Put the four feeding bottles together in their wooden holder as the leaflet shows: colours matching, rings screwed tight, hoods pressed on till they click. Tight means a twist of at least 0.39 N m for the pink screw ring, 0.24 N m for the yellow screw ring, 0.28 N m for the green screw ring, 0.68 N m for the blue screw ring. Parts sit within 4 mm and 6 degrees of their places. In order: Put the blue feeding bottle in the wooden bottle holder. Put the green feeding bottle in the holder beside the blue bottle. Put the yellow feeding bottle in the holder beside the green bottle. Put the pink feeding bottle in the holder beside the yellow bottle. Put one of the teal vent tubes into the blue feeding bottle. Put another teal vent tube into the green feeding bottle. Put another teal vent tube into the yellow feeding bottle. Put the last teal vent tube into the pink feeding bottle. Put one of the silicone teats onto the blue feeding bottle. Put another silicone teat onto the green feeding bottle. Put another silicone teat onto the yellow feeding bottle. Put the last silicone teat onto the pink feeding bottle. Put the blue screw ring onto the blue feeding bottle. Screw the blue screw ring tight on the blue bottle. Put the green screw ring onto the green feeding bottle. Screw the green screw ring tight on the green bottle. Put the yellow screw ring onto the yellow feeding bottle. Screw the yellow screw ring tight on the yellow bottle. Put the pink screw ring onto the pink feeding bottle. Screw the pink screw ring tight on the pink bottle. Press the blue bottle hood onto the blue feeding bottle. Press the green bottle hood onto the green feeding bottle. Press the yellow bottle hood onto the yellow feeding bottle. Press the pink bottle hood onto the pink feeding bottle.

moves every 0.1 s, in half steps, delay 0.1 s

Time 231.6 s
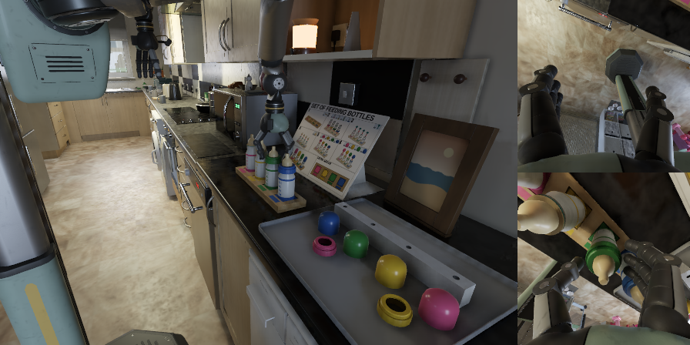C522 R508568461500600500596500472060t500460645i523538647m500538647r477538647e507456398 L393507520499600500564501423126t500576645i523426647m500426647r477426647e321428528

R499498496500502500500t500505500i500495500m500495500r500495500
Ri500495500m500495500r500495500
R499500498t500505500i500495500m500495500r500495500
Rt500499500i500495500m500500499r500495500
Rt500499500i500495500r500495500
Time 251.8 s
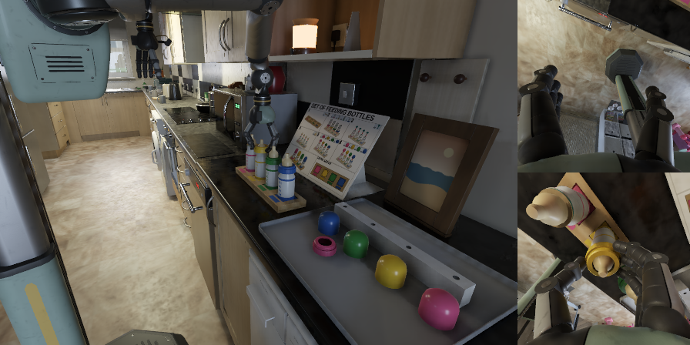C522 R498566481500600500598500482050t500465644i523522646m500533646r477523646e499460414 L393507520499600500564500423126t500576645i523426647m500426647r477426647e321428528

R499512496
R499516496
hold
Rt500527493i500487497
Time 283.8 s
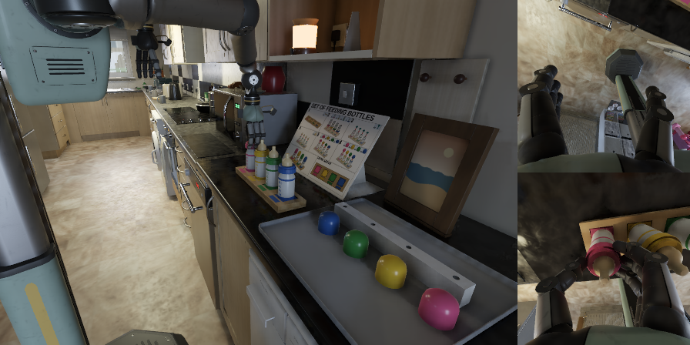C522 R489568501500600500523500403049t500466644i523522646m500533646r477524646e485470431 L393507520499600500564500423126t500576645i523426647m500426647r477426647e321429528

R496504493500590500500
R496504493500590500500
R498502492501592502500
R498502492501592502500
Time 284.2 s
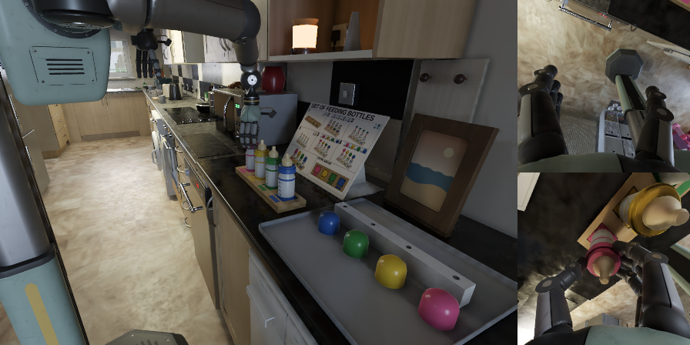C522 R488568501500600500457501410049t500466644i523521646m500533646r477524646e486475430 L393507520500600500564500423126t500576645i523426647m500426647r477426647e321429528

R498504494498592501500
R498504494498590501500
R496504495500592500500
R498502492500592500500
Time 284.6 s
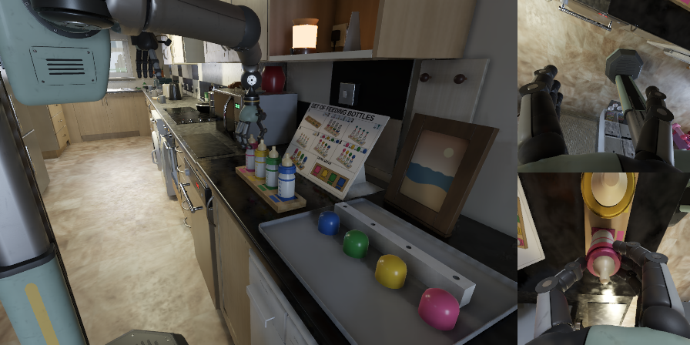C522 R488568501500600501410501457049t500466644i523521646m500533646r477524646e486479430 L393507520500600500564500423126t500576645i523426647m500426647r477426647e321429528

R498502492498592501500
R498504494498590501500
R498504494498590501500
R498502494499590498500
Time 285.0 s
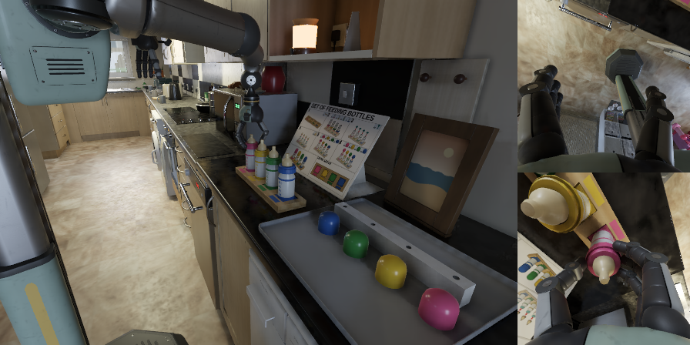C522 R488568502500600500403500524049t500466644i523522646m500533646r477524646e485482430 L393507520500600500564500423126t500576645i523426647m500426647r477426647e321429528

R500502494499592498500
R500502494498592501500
R500502494498590501500
R500504494497592499500
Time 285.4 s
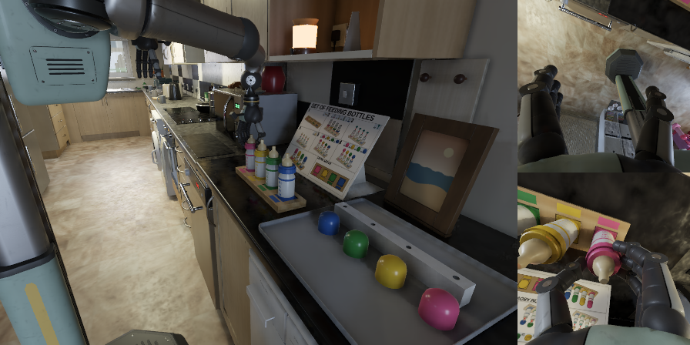C522 R488568502500600501439499579049t500466644i523522646m500533646r477524646e485484430 L393507520499600500564500423126t500576645i523426647m500426647r477426647e321429528

R500502494497594499500
R502502493497592499500
R502502493497590499500
R501502491498590501500
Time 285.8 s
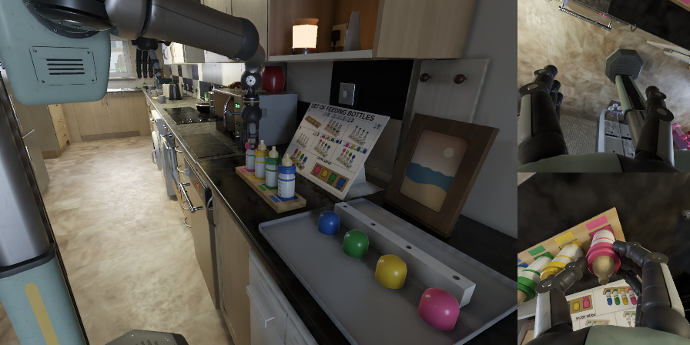C522 R488568502500600501504499600049t500466644i523522646m500533646r477524646e484484430 L393507520499600500564500423126t500576645i523426647m500426647r477426647e321429528

R501502491498592501500
R499502490498590501500
R499502490497592499500
R499502492496592501500
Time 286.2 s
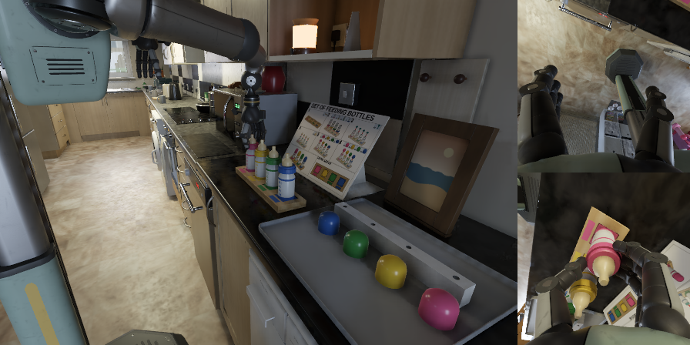C522 R489568502501600501566498575049t500466644i523522646m500533646r477524646e485484429 L393507520499600500564501423126t500576645i523426647m500426647r477426647e321429528

R499502492496568501500
R499502492498532501500
R499502492498508501500
hold
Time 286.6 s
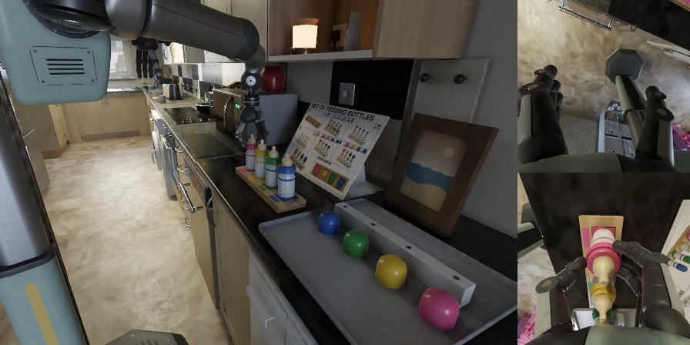C522 R489568502501600501586499552049t500466644i523521646m500533646r477524646e485484430 L393507520500600500564500423126t500576645i523426647m500426647r477426647e321429528

R499498496500500500500t500525493i500486495r500484495
R498498494t500512498i500493498m500493499r500492498
R498500492499502503500t500500499i500500501m500500501r500500501e493494511
Rt500499500i500501500m500501500r500501500e493484511
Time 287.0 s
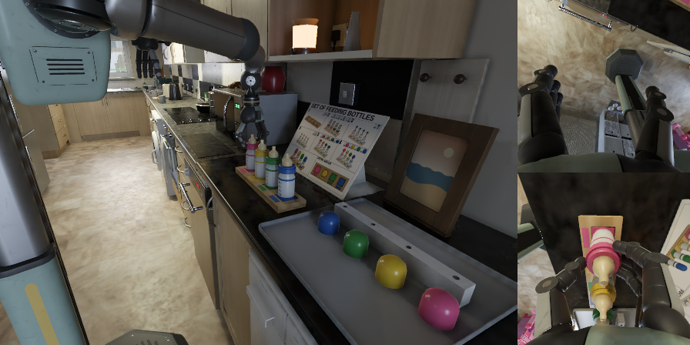C522 R489568502501600501586499551051t500465645i523522646m500533646r477524647e485483430 L393507520499600500564501423126t500576645i523426647m500426647r477426647e321429528

R498500492i500501500m500501500
R498500492498498501500i500501500m500501500r500501500
Rt500499500i500502500m500501500r500501500
R499500496501472502500t500495500i500506500m500505500r500506500e495476512
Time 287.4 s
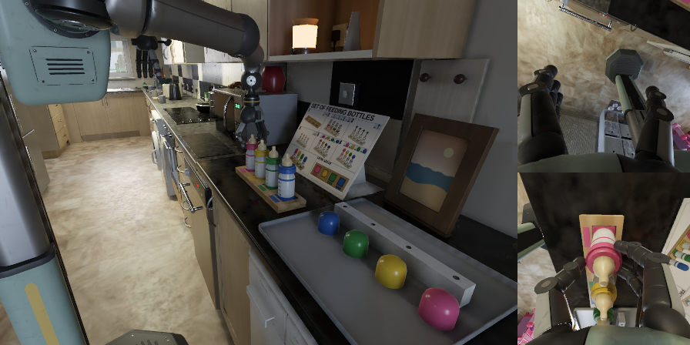C522 R489568502501600500586499552054t500464645i523524646m500535646r477526647e485482430 L393507520500600500564500423126t500576645i523426647m500426647r477426647e321429528

R497500499501430502500t500492500i500513500m500508500r500513499e494448513
R499498498500404500500t500494500i500518500r500514499e490448514
R497494497500396500500t500498500i500511500m500503500r500508500
R497494497500396500500t500501500i500504500m500499500r500502500
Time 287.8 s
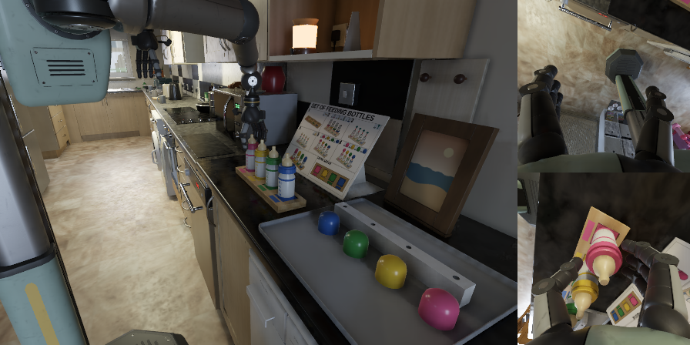C522 R488569502500600499538500593067t500458645i523539646m500542646r477539646e484472432 L393507520499600500564500423126t500576645i523426647m500426647r477426647e321430528

R499496496502396499500t500502500m500497500
R499500496502394499500m500497500
R501498496500394500500m500497500
R497498497500396500500
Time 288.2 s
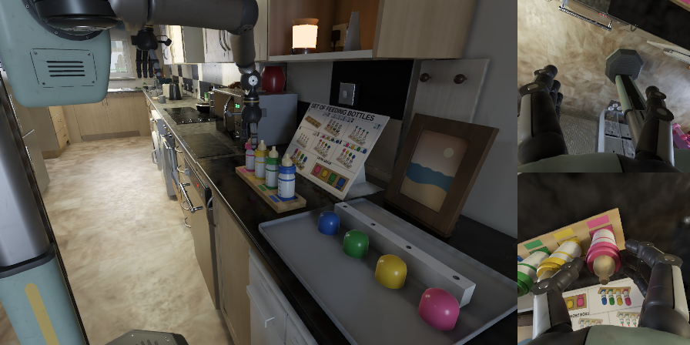C522 R488569501501600500461500592063t500459645i523539646m500539646r477538646e484467432 L393507520499600500564501423126t500576645i523426647m500426647r477426647e321429528

R497496497500394500500e485472511
R498498494500396500500t500501500e492480507
R501496496500396500500e497492503
R500500494500396500500e499504503
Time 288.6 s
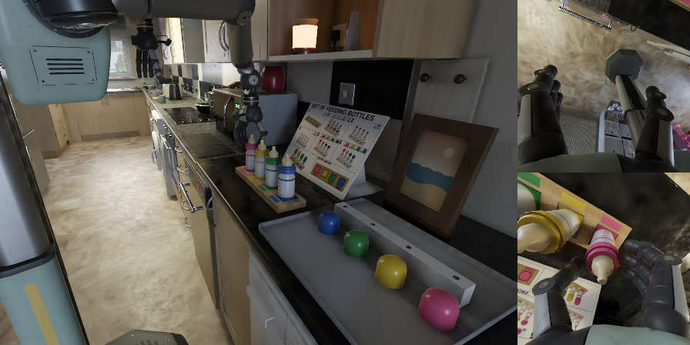C522 R488568501500600500407500536061t500460645i523539646m500538646r477538646e482463433 L393507520499600500564500423126t500576645i523426647m500426647r477426647e321429528

R501498496500396500500e499500503
R501498496500396500500e499500503
R498498494500394500500e497508503
R499496496500394500500e501502502
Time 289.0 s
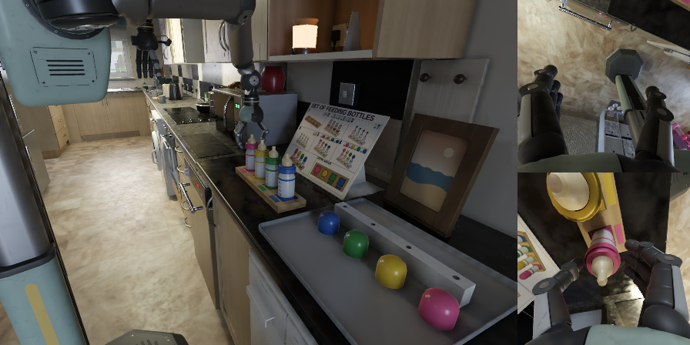C522 R488568501500600500409500458061t500460645i523539646m500538646r477538646e483463433 L393507520499600500564501423126t500576645i523426647m500426647r477426647e321429528

R501500496502396499500e495500504
R501498496502396499500e495502504
R501498496500396500500e499508503
R501500496500396500500e499510503
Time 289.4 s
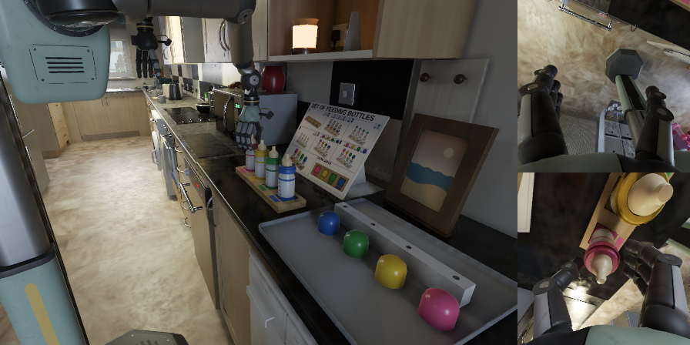C522 R488568501500600500466500406061t500460645i523539646m500538646r477538646e483462433 L393507520499600500564500423126t500576645i523426647m500426647r477426647e321429528

R501498497500396500500e494502506
R501496497502396499500e495500504
R499498496502396499500e495504504
R501498497500398500500e494506506
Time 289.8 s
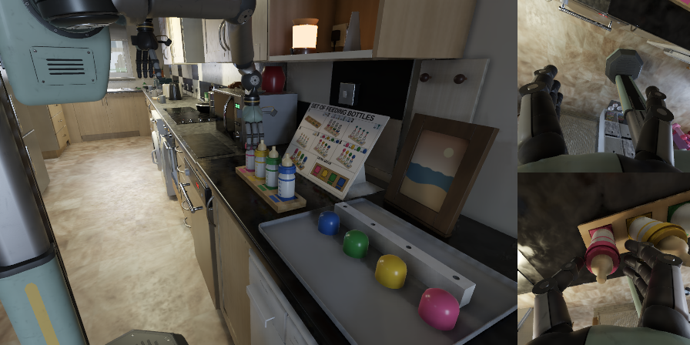C522 R489568501500600500543500410061t500460645i523539646m500538646r477538646e483462433 L393507520499600500564500423126t500576645i523426647m500426647r477426647e321429528

R501498497500398500500e496508506
R499500496502396499500
R500496500502394499500
R499498498500420500500
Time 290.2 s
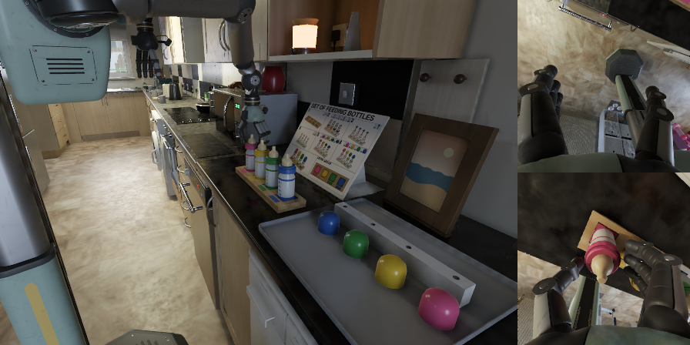C522 R489568501500600500594500467061t500460645i523539646m500538646r477538646e481460434 L393507520499600500564501423126t500576645i523426647m500426647r477426647e321429528

R499498496500464500500
hold
hold
hold
R499498496500502500500t500504500i500496500m500496500r500496500
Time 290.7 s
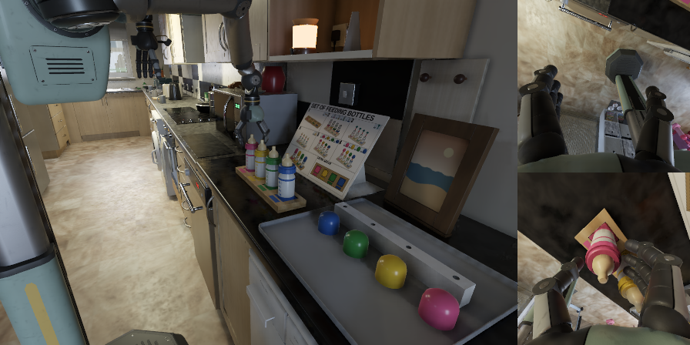C522 R489568501500600500598500482061t500460645i523539646m500538646r477538646e481459434 L393507520499600500564500423126t500576645i523426647m500426647r477426647e321429528

R499498496t500505500i500495500m500495500r500495500
Rt500505500i500495500m500495500
Rt500505500i500495500m500495500r500495500
Rt500501500i500495500m500495500r500495500
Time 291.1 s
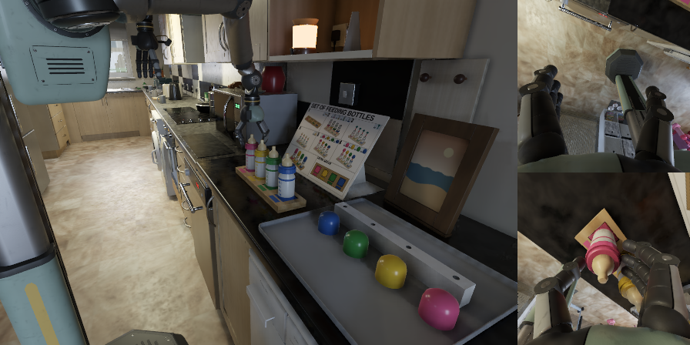C522 R489568501500600500598500482053t500464645i523534647m500534646r477534646e481459434 L393507520499600500564500423126t500576645i523426647m500426647r477426647e321429528

Ri500495500m500500501r500495500
Rt500499500i500495500r500495500
Ri500495500r500495500
Ri500495500m500500499r500495500
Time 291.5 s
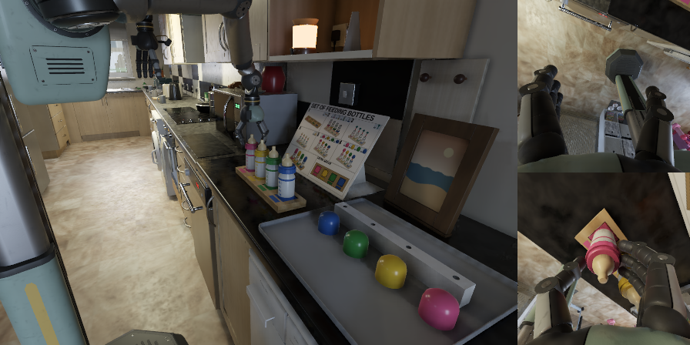C522 R489568501500600500598500481053t500464645i523529647m500534647r477528646e481459434 L393507520499600500564500423126t500576645i523426647m500426647r477426647e321429528

Ri500495500r500495500
Ri500495500r500495500
Ri500495500r500501500
Rt500506499i500498499m500497500r500498499
R499498496500502500500t500517496i500494498m500492499r500493498
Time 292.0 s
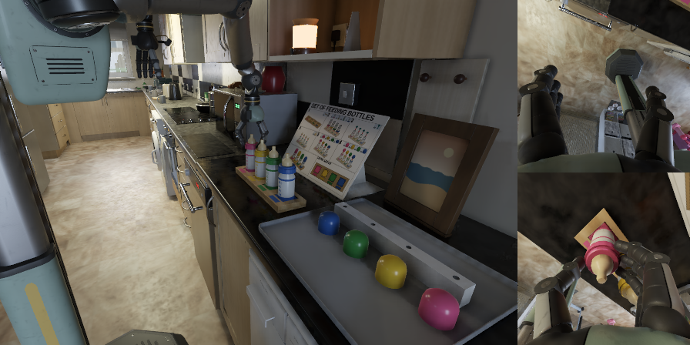C522 R489568501500600500598500481054t500463645i523523647m500534646r477525647e481459434 L393507520499600500564501423126t500576645i523426647m500426647r477426647e321429528

R499498496500516500500t500527492i500489496m500487497r500487496
R499498496500536500500t500527492i500486496m500486497r500486496
R500498494500566500500t500527492i500485496m500485497r500485496
R500500494500590500500
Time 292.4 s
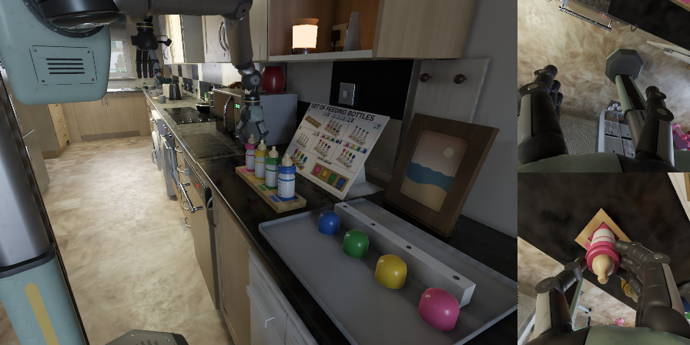C522 R489568501500600499593500462049t500466644i523524646m500532646r477524646e482461434 L393507520499600500564500423126t500576645i523426647m500426647r477426647e321429528

R500500494500600500500
R499502492500606500500
R498502492500604500500
R498504492500604500500
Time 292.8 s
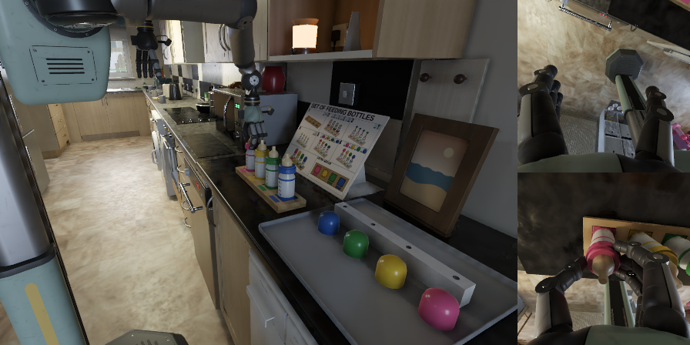C522 R489568501500600500541500409048t500466644i523523647m500532646r477523646e484467432 L393507520500600500564500423126t500576645i523426647m500426647r477426647e321429528

R498506492500602500500
R498506492498602501500
R498506492498602501500e493524504
R498508492498604501500e493514504
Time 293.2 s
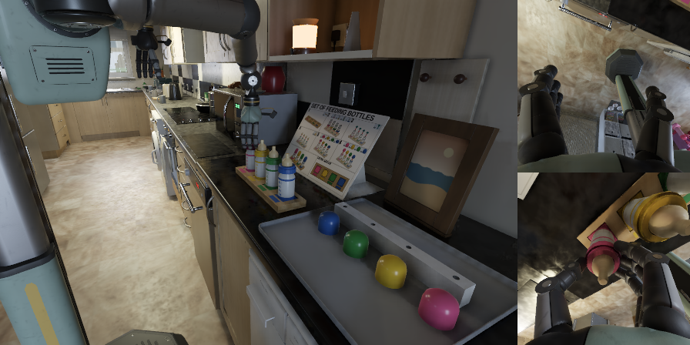C522 R489568501500600500465500406048t500466644i523523647m500532646r477523646e485472431 L393507520500600500564500423126t500576645i523426647m500426647r477426647e321429528

R498508492498604501500e491512505
R496508493498602501500e492510507
R496510493500604500500e492504507 Le503496503
R498510492500606500500e495512504
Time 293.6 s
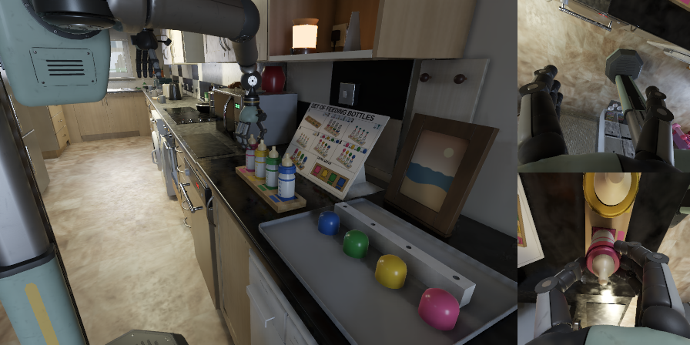C522 R488569502501600500409501458048t500466644i523523646m500532646r477523646e485473431 L393507520499600500564501423126t500576645i523426647m500426647r477426647e321429528

R498512494499604503500e490512507
R498512492499604503500e492508509
R498514492498602501500e491510505
R498514492498604501500e491514505
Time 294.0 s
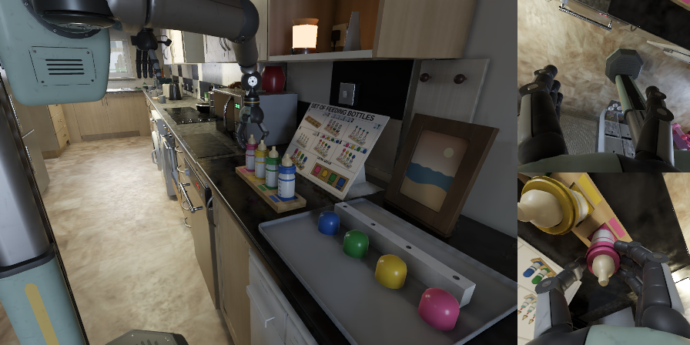C522 R488569502500600500406500535048t500466644i523523647m500532646r477523646e485473431 L393507520500600500564501423126t500576645i523426647m500426647r477426647e321429528

R498514492498604501500e490510509
R498516492498604501500e492514507
R498516492500604500500e496512506
R498516492500602500500e496510506
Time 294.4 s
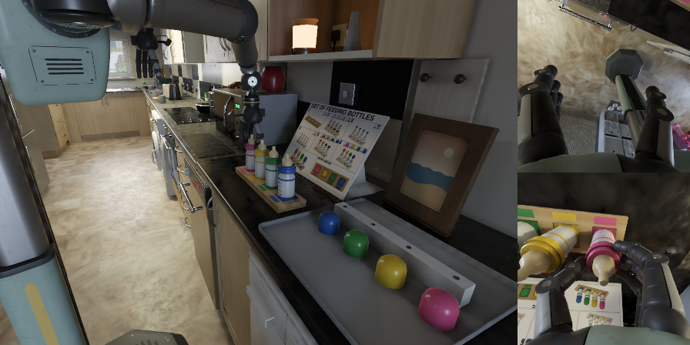C522 R489569502500600500459500591048t500466644i523523646m500532646r477523646e484474432 L393507520500600500564500423126t500576645i523426647m500426647r477426647e321429528

R498518492498594501500e490510507
R498516492498584501500e491512505
R498516492498572501500e492512507
R498516492499562503500e494518502
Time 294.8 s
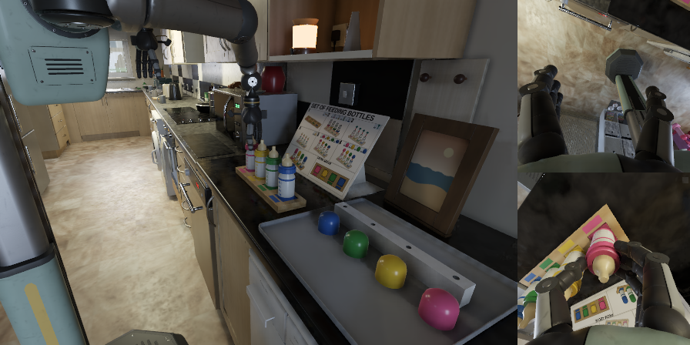C522 R489569502501600500525499597048t500466644i523523646m500532646r477523646e484474432 L393507520500600500564500423126t500576645i523426647m500426647r477426647e321429528

R498516492498552501500e493514504
R498516492498542501500e491506505
R498516492500528500500
R498516494500518500500
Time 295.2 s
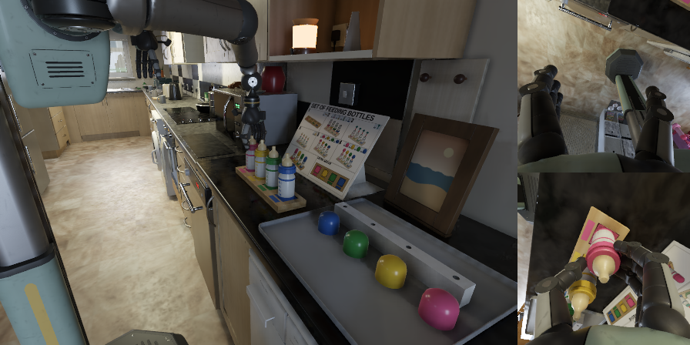C522 R489569502500600500556499583049t500466644i523523646m500533646r477523646e484473432 L393506520500600500564501423126t500576645i523426647m500426647r477426647e321429528

R498516494498514501500
R498516494498512501500
R498516494498512501500
R498516492498510501500
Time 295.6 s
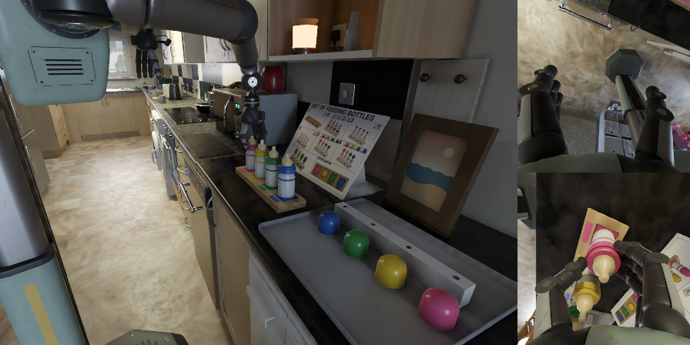C522 R489569502500600501562499579049t500466644i523523646m500532646r477523646e484474432 L393507520500600500564500423126t500576645i523426647m500426647r477426647e321429528

R498516492498508501500
hold
hold
hold
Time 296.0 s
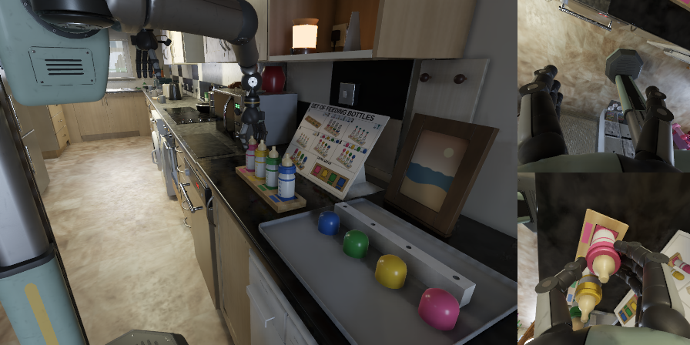C522 R489569502500600500564499577049t500466644i523523646m500532646r477523646e484474432 L393507520500600500564501423126t500576645i523426647m500426647r477426647e321429528

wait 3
R498508494t500514497i500493498m500492499r500493498
R498500494t500500501i500499500m500499500r500499500
R498498494t500499500i500501500m500501500r500501500
hold
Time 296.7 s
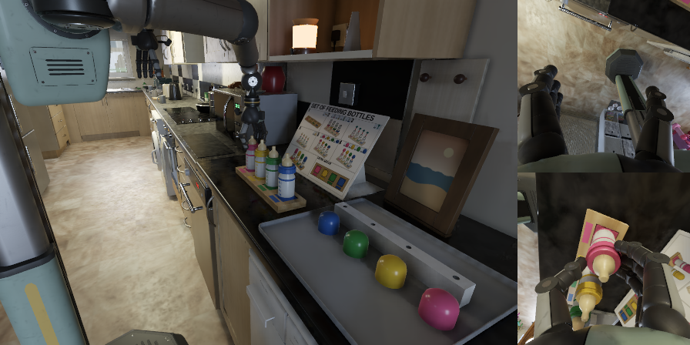C522 R489569502500600500564500577052t500465645i523524647m500534646r477525646e484474432 L393507520499600500564500423126t500576645i523426647m500426647r477426647e321429528

Rt500500499i500501500m500501500r500501500
Rt500499500i500501500
R500498494t500495500i500505500m500504500r500505500
Rt500491500i500513500m500508500r500512500
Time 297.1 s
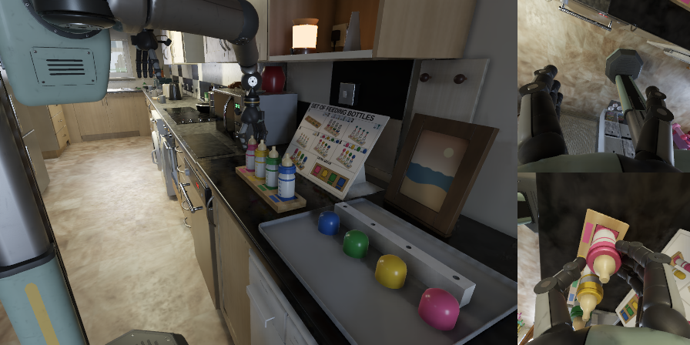C522 R489569502500600500565500576055t500463644i523526647m500536646r477527647e484474432 L393507520500600500564500423126t500576645i523426647m500426647r477426647e321429528

Rt500493500i500518499m500509500r500516499
Rt500497501i500512500m500504501r500511500
R497494497i500504500m500500501r500504500
R497472497i500500501m500498500e497478503
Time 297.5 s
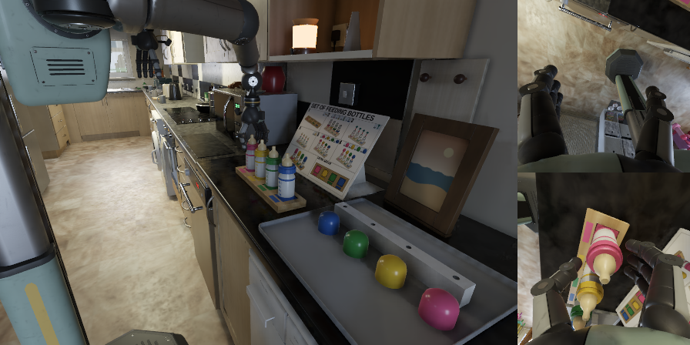C522 R489569502500600499565500576068t500457645i523541646m500543647r477540646e484474432 L393507520499600500564501423126t500576645i523426647m500426647r477426647e321429528

R499450498502500499500t500501500i500499500m500498500e502460499
R499440496m500498500e501454497
R501442491e497454499
R512452477m500499500e510458486
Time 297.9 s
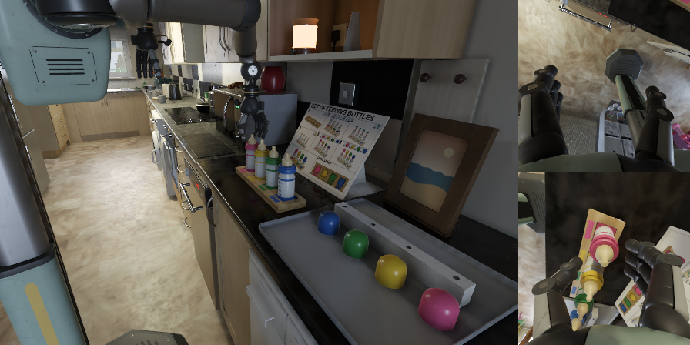C522 R489557501501600500565500576065t500458645i523540647m500540647r477540646e486463430 L393507520500600500564500423126t500576645i523426647m500426647r477426647e321429528

R522470457e529472467
R536476430501496502500e551476442
R547476411501492502500
R553480403500484500500
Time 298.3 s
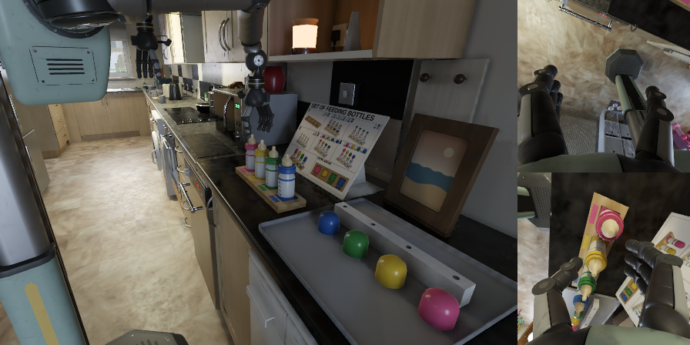C522 R496551488500600500563500578064t500458645i523540646m500540647r477540646e497457416 L393507520500600500564500423126t500576645i523426647m500426647r477426647e321429528

R551482404500476500500
R549486404498472501500e540480420
R548488407498468501500e532480423
R549492411500466500500e527480420
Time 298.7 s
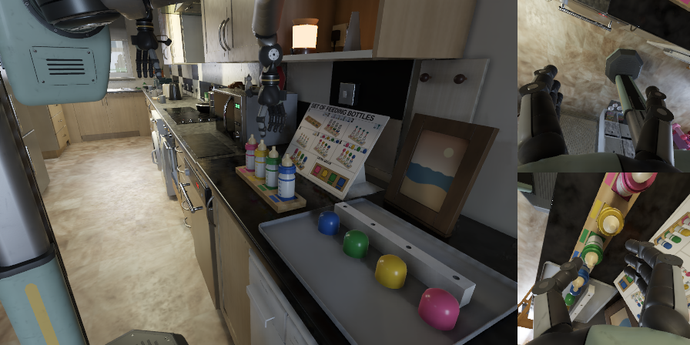C522 R507548468500600500545500589064t500458645i523540646m500540647r477540646e506452397 L393507520500600500564500423126t500576645i523426647m500426647r477426647e321429528

R549496411500464500500
R548498413500464500500
R545500416500464500500
R543502419500464500500
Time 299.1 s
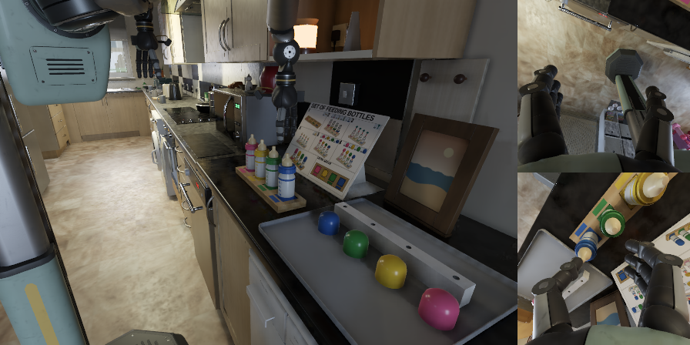C522 R517548449500600501519499598064t500458645i523540646m500540647r477540646e510450379 L393507520500600500564500423126t500576645i523426647m500426647r477426647e321429528

R545506418498464501500
R545510418499464498500
R545514416499464498500
R542522415500466500500
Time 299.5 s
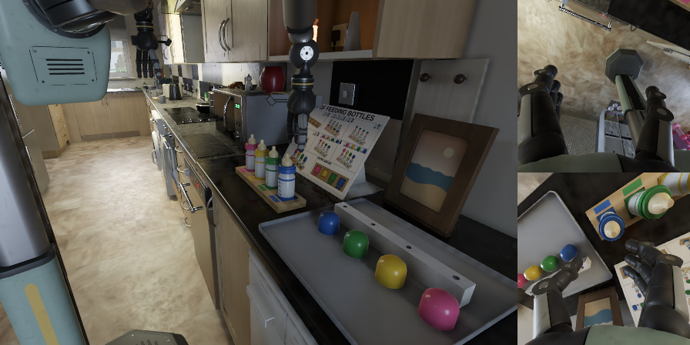C522 R527550432500600501491499600064t500458645i523540646m500540647r477540646e511451364 L393507520499600500564500423126t500576645i523426647m500426647r477426647e321429528

R546528414500466500500
R546540414499466498500
R543552419499468498500e500536454
R538568427500472500500e501548464
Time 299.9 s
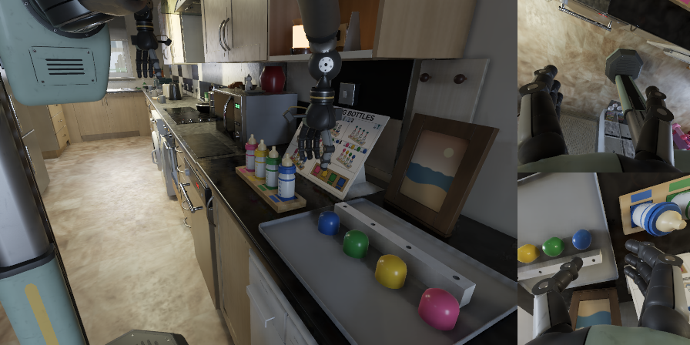C522 R537559414500600501467499594064t500458645i523540646m500540647r477540646e511456351 L393507520499600500564501423126t500576645i523426647m500426647r477426647e321429528

R531578440500478500500e502554472
R521578455499488498500e503554489
R512572473499496498500e503546503
R505558488
